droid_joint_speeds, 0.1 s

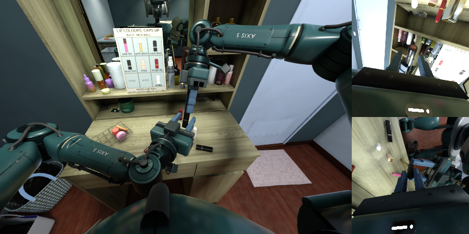R joints 113 29 -103 86 -44 94 148, 414 -90 977, -40 20 -90, -91 0 41, 18. L joints 74 20 -98 135 -16 -83 90, 397 -77 949, 84 -54 -8, 54 84 -2, 42. Torso joints 275. Base. Head -7 41. Camera 113 -10 1211, 75 -9 -66, -12 -99 0

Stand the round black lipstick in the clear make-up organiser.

[0.00, 0.00, 0.00, 0.01, 0.00, 0.00, 0.01, 1.00, 0.00, 0.00, 0.00, 0.01, 0.00, -0.01, 0.00, 0.62, 0.000, 0.012, 0.041, 0.00, 0.00, 0.00]
